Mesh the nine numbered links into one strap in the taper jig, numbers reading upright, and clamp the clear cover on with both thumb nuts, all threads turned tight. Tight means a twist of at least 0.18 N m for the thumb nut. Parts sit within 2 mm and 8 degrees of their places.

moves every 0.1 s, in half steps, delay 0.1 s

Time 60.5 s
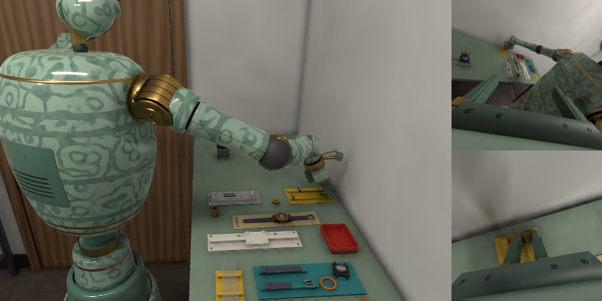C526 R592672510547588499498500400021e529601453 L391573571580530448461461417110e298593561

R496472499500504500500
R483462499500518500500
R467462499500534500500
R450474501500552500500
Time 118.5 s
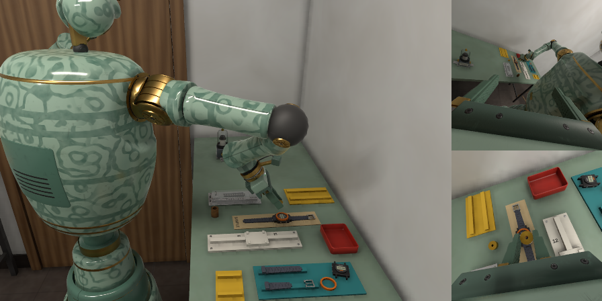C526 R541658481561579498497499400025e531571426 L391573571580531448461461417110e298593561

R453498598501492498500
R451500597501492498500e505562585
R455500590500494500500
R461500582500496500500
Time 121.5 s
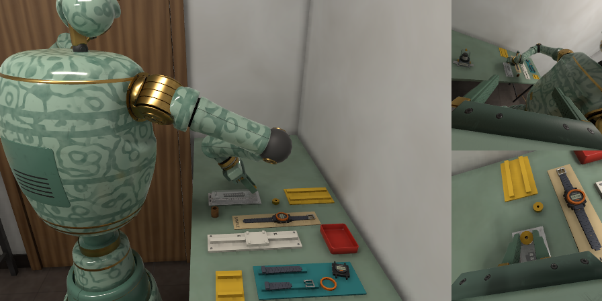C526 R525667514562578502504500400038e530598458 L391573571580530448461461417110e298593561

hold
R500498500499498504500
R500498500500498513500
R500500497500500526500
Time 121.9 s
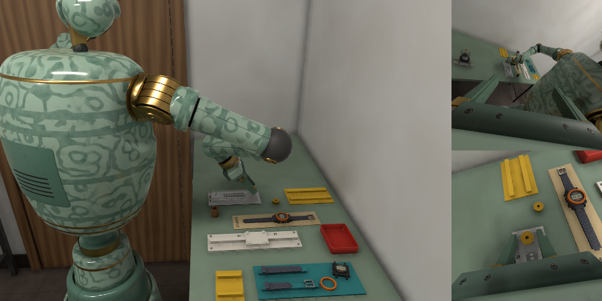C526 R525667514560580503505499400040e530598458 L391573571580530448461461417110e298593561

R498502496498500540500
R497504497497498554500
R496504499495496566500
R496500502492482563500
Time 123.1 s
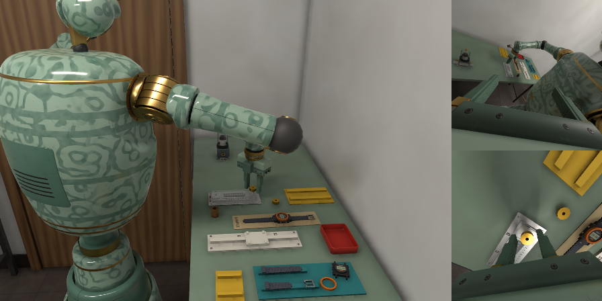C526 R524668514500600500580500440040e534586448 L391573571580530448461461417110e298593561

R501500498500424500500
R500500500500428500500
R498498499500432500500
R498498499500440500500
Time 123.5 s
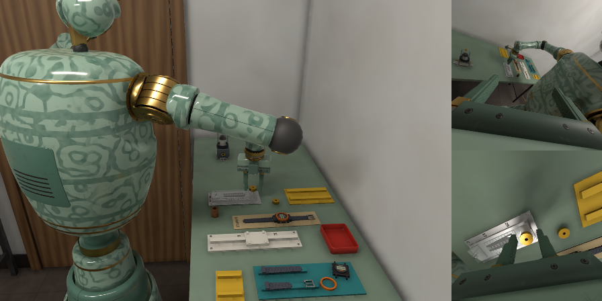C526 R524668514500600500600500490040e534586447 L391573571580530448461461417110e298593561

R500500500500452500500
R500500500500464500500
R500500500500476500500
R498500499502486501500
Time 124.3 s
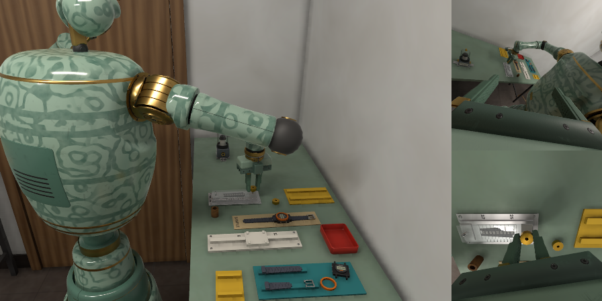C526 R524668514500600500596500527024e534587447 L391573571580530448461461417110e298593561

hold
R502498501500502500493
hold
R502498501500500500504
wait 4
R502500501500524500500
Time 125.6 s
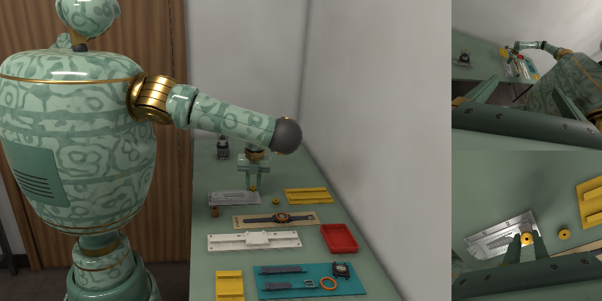C526 R524668514500600501598500478023e534587447 L391573571580530448461461417110e298593561

R500502500498608499500
R500502500500608500500
R500502500499608502500
R500502500499608502500
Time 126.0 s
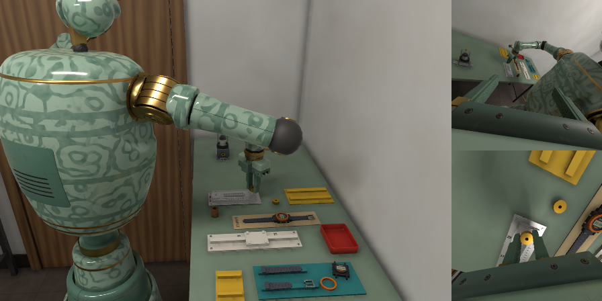C526 R524668514501600501554500416023e534587447 L391573571580530448461461417110e298593561

R500502500500610500500
R500502500500608500500
R500502500499608502500
R500502500499608502500
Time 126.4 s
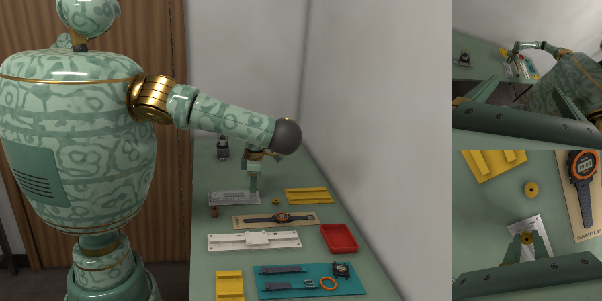C526 R524668514501600500480500402023e534587447 L391573571580530448461461417110e298593561

R500502500499608502500
R499502502499610502500
R500502503499610502500
R500502503499608502500
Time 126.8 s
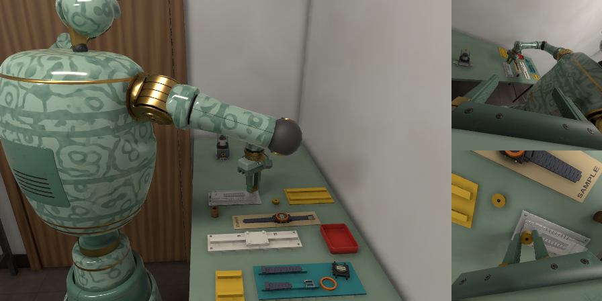C526 R524668514500600500417500445023e534587447 L391573571580530448461461417110e298593561

R500502503500608500500
R502502501500608500500
R502502501500608500500
R502504501500608500500
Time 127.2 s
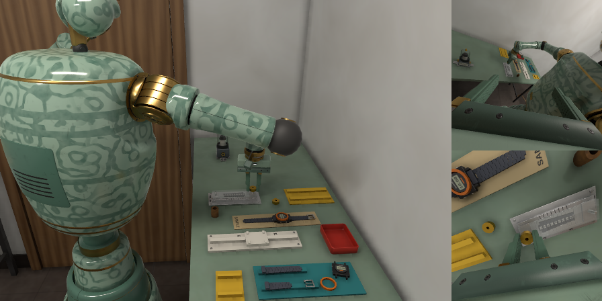C526 R524668514500600500402500519023e534587447 L391573571580530448461461417110e298593561

R502502501499608502500
R502504501499608502500
R502504501500610500500
R502502501500610500500
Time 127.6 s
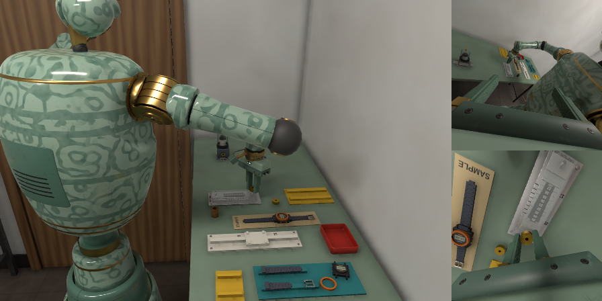C526 R524668514499600500443500582023e534587447 L391573571580530448461461417110e298593561

R502502501500608500500
R502504501500608500500
R502504501500608500500
R502504501499586502500
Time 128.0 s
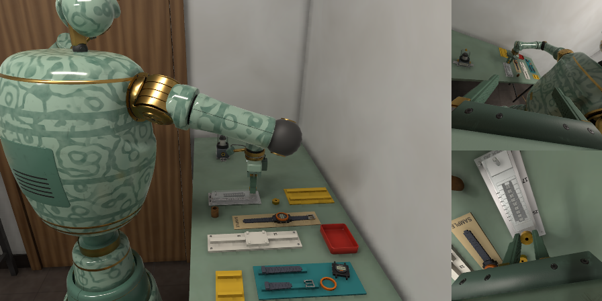C526 R524668514499600501518500598023e534587447 L391573571580530448461461417110e298593561

R502504501499544502500
hold
hold
R500500500500500500512
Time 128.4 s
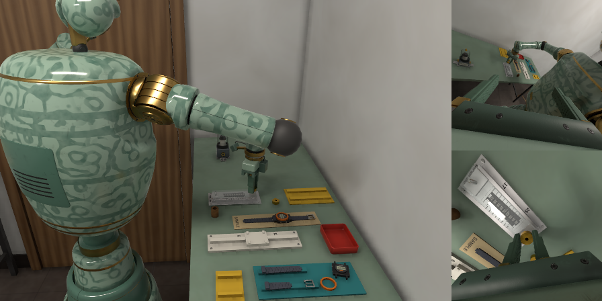C526 R524668514499600500545500589023e534588447 L391573571580530448461461417110e298593561

hold
R502502501
hold
R500500500500494500500
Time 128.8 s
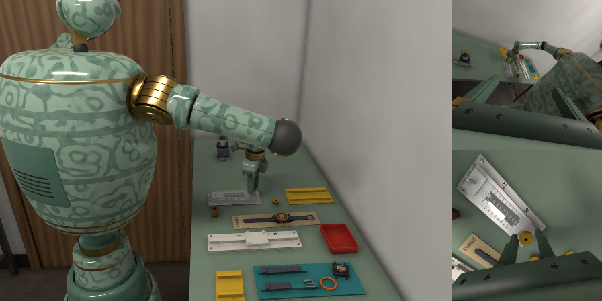C526 R524668514499600500545500589035e534588447 L391573571580530448461461417110e298593561

R500498500500458500500
R500498500501418498500
R498500499501396498500
R500500497500392500500
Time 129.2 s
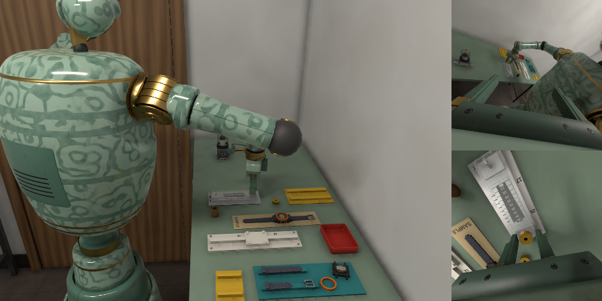C526 R524668514499600500517500599035e534588447 L391573571580530448461461417110e298593561

R500500500500392500500
R500500500500392500500
R498500499500392500500
R498500499500394500500
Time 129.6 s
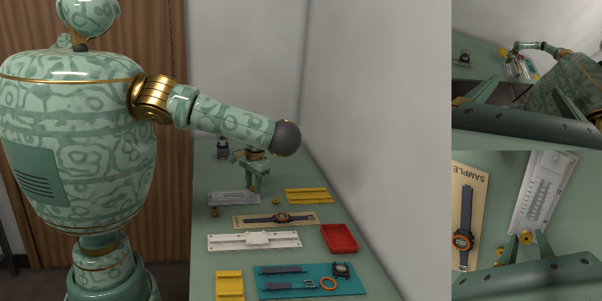C526 R524668514499600499434500575035e533588447 L391573571580530448461461417110e298593561

R500498500501394498500
R501498498503392500500
R501500498500392500500
R500500500500392500500
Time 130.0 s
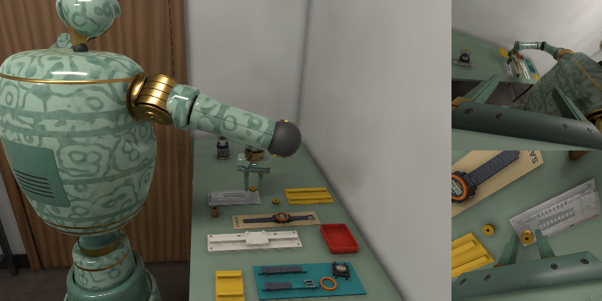C526 R524668514500600500400500507035e533589447 L391573571580530448461461417110e298593561

R500500500500392500500
R500500500500392500500
R500498500501392498500
R500498500503392500500
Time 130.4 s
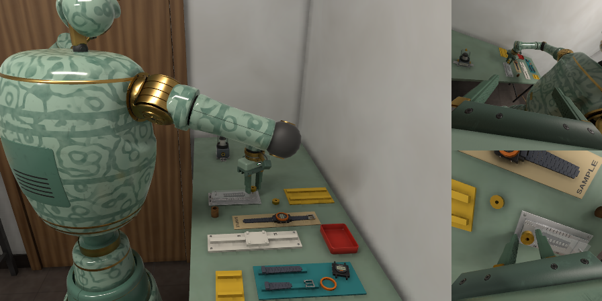C526 R524668514500600499425500434035e533589447 L391573571580530448461461417110e298593561

R498500499500394500500
R498500499500394500500
R500500500500392500500e502494501
R500498500501392498500
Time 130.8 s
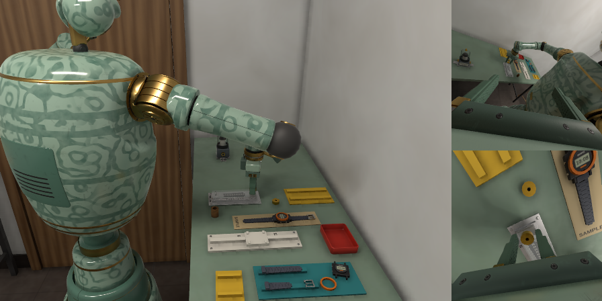C526 R524668514500600500493500400035e533589447 L391573571580530448461461417110e298593561

R500498500503392500500
R498500499502392501500
R500500500500392500500
R500500500501392498500
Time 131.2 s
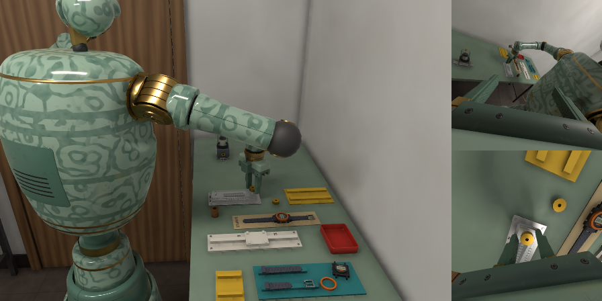C526 R524668514500600500566500425035e533588447 L391573571580530448461461417110e298593561

R500500500501394498500
R498498499500394500500
R498498499500392500500
R500500500500398500500
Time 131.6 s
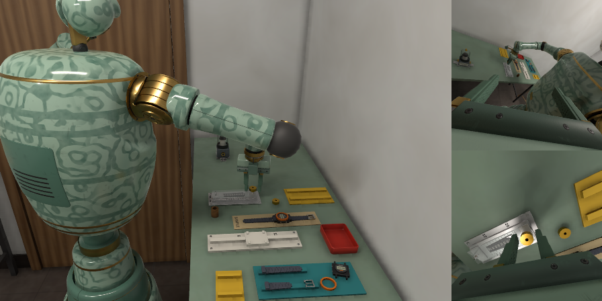C526 R524668514500600500600500493035e533589447 L391573571580530448461461417110e298593561

R501500498500436500500
R500500500500476500500
hold
R500498500502500501481
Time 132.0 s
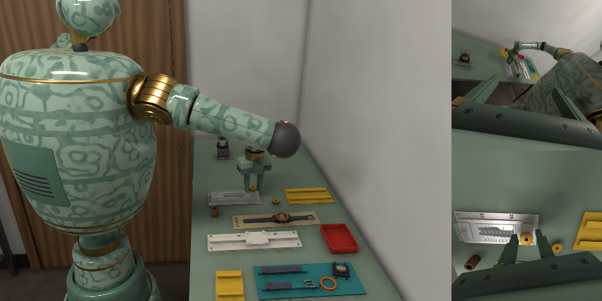C526 R524668514500600500595500531035e533589447 L391573571580530448461461417110e298593561

hold
hold
hold
R501500498498508499500
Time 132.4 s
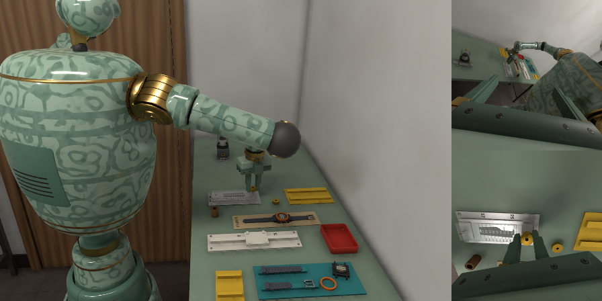C526 R524668514499600501595500531023e533589446 L391573571580530448461461417110e298593561

R501500498498544499500
R503500500500584500504
R501500498500604500500
R501500498498606499500
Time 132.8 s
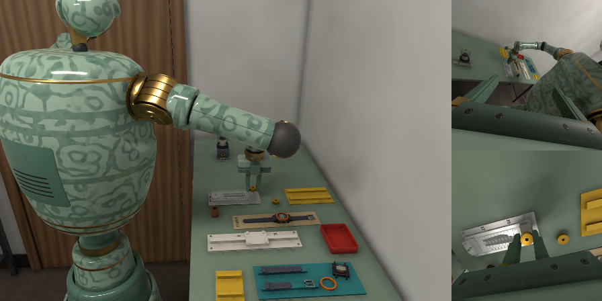C526 R524668514500600501600500491023e533589446 L391573571580530448461461417110e298593561

R501500498497606500500
R500500500499608502500
R500500500500608500500
R500500500498608499500
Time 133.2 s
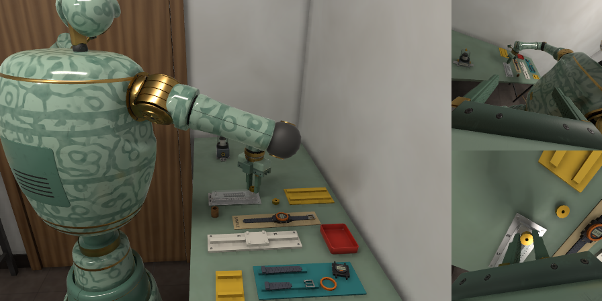C526 R524668514500600501564500423023e533589446 L391573571580530448461461417110e298593561

R500500500499608502500
R500500500499608502500e503494505
R500500500499608502500
R499500502500608500500
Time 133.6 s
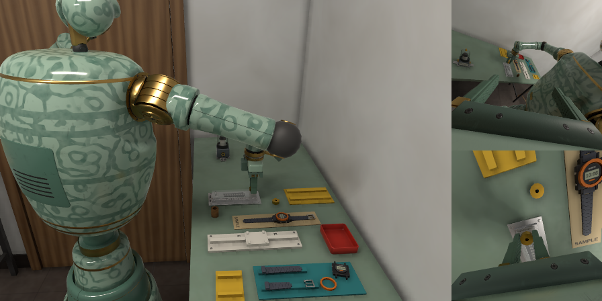C526 R524668514501600500491500400023e533589447 L391573571580530448461461417110e298593561

R499500502500608500500
R499500502499608502500
R499500502499608502500
R499498502499608502500
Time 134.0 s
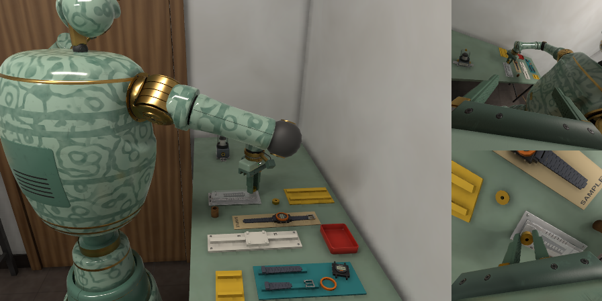C526 R524668514500600500423500436023e533588447 L391573571580530448461461417110e298593561

R500498503499606502500
R500498503499608502500
R500498503500608500500
R500498503500608500500
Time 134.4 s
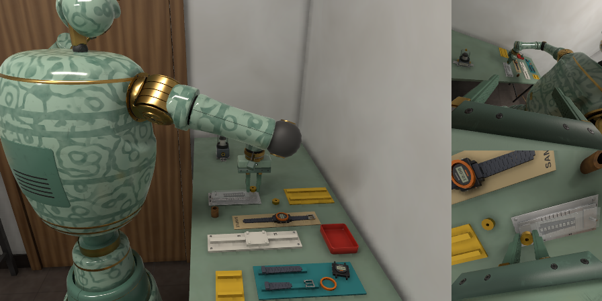C526 R524668514500600499400500509023e533588447 L391573571580530448461461417110e298593561

R502498504500608500500
R502498504500608500500
R502498504500608500500
R503498503500608500500
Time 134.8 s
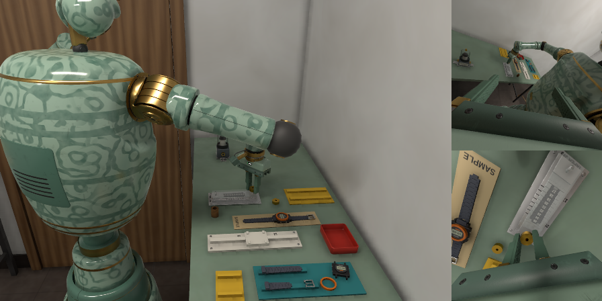C526 R524668514499600499435500576023e533588447 L391573571580530448461461417110e298593561

R503498503500608500500
R503498503500608500500
R503498503500608500500
R503498503498600499500
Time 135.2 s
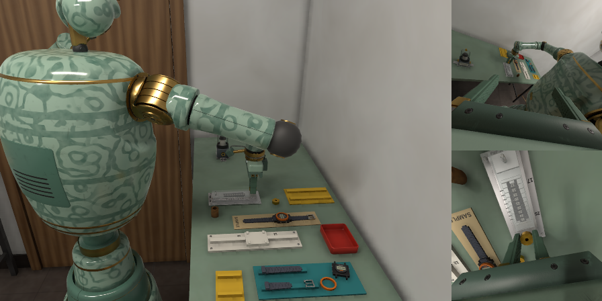C526 R523668514499600500509500600023e533588447 L391573571580530448461461417110e298593561

R503498503498564499500
hold
R503498500500504500500
hold
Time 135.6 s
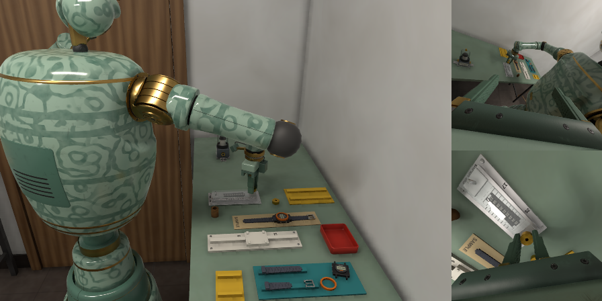C526 R523668514499600500545500589023e533589447 L391573571580530448461461417110e298593561

hold
R503498500500500500512
hold
hold
hold
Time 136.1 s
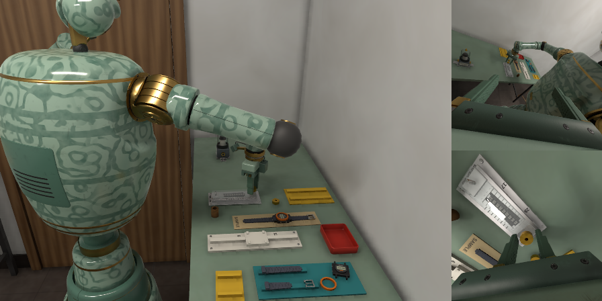C526 R524668514499600500546500589035e533588447 L391573571580530448461461417110e298593561

R500498500500492500500
R500500500501456498500
R500500500501416498500
R498500499500396500500
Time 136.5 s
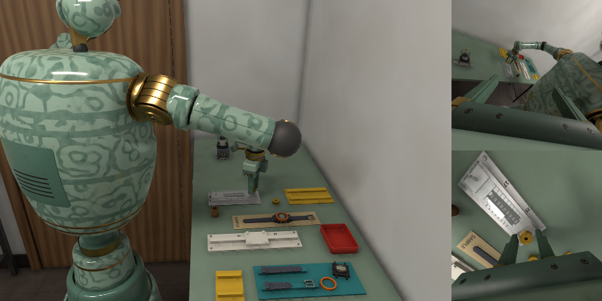C526 R524668514500600500534500594035e533588447 L391573571580530448461461417110e298593561

R498498499500392500500
R500500500500392500500e502494504
R500500500500392500500
R500498500500392500500
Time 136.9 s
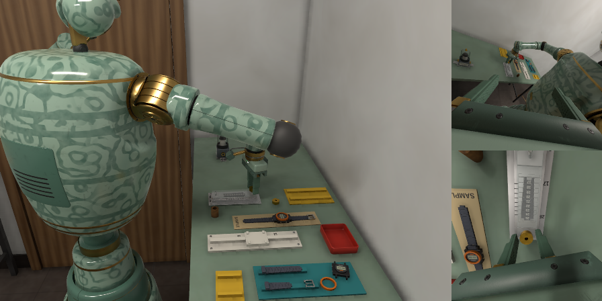C526 R524668514500600500459500591035e533588447 L391573571580530448461461417110e298593561

R498498499500392500500
R500500500502392501500
R500500500502394501500
R501500498501392498500
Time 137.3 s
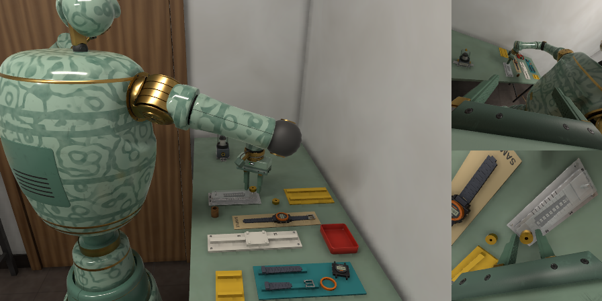C526 R524668514499600499407500535035e533588447 L391573571580530448461461417110e298593561

R500498497501392498500
R500498500500392500500
R500500500500392500500
R500500500501394498500
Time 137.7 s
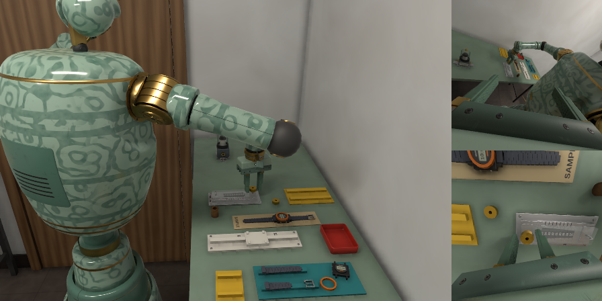C526 R524668514500600499409500459035e533588447 L391573571580530448461461417110e298593561

R500500500501394498500
R500498500500392500500
R498500499500392500500
R498500499502392501500
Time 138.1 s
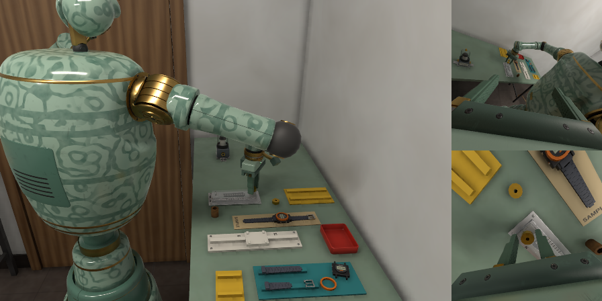C526 R524668514501600499464500407035e533589447 L391573571580530448461461417110e298593561

R500498500502392501500
R500498500501392498500
R500500500501394498500
R500500500500394500500
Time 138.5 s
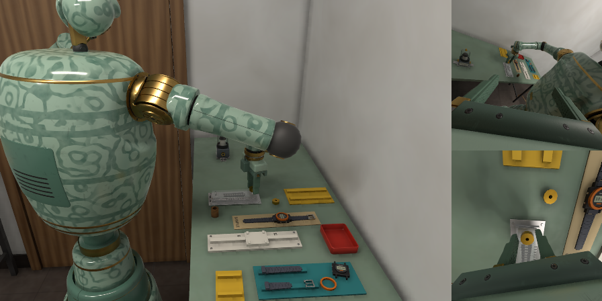C526 R524668514501600500541500409035e533589447 L391573571580530448461461417110e298593561

R500500500500392500500
R498500499502392501500
R498498499502392501500e503492500
R500498500501392498500
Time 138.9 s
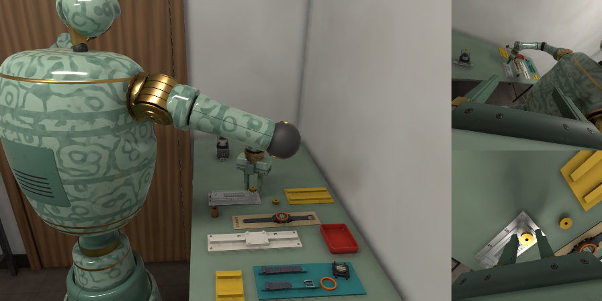C526 R524668514500600500593500464035e533589446 L391573571580530448461461417110e298593561

R500498500501400498500
R498500499500436500500
hold
hold
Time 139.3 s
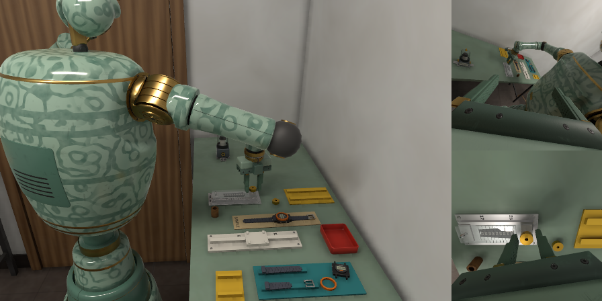C526 R524668514500600500595500530035e533589447 L391573571580530448461461417110e298593561

R500500500500500500481
hold
hold
hold
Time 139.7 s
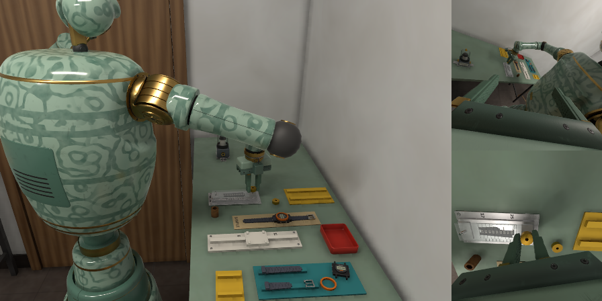C526 R524668514500600500595500531023e533589447 L391573571580530448461461417110e298593561

R501498498500508500500
R503498500500544500504
R503498500500584500500
R501498498500604500500
R501498498500608500500
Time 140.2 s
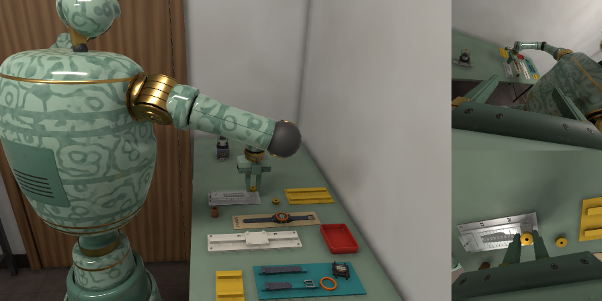C526 R524668514500600501600500502023e533589446 L391573571580530448461461417110e298593561

R500498500500608500500
R500498500499608502500
R500498500499608502500
R500498500499608502500
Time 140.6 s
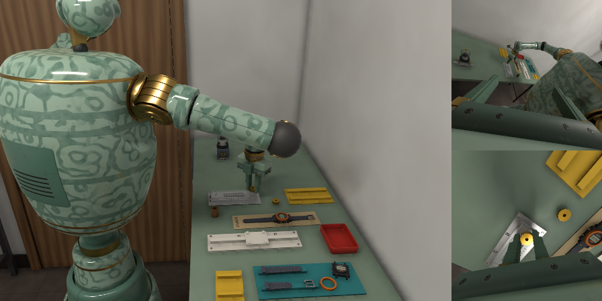C526 R524668514501600501572500430023e533589446 L391573571580530448461461417110e298593561

R500498500500608500500
R500498500500608500500
R500498500499608502500
R500498500499608502500
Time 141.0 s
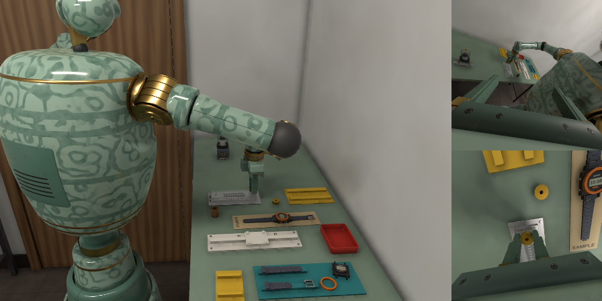C526 R524668514501600500501500400023e533589446 L391573571580530448461461417110e298593561

R499498502499606502500
R499498502497608500500
R499498502497608500500
R500498503500608500500
